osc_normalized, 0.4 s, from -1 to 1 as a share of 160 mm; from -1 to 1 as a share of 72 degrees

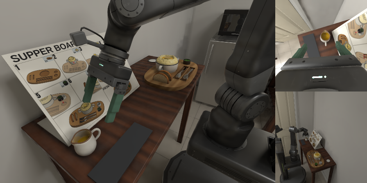R 368 374 146, 8 49 -87, 99 -16 0, 100. Base. Camera 122 530 365, 50 -67 -54, -81 -59 -2

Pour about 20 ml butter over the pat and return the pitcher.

[-0.002, -0.002, 0.010, 0.000, 0.000, 0.000, -0.83, 0.000, 0.000, 0.000]
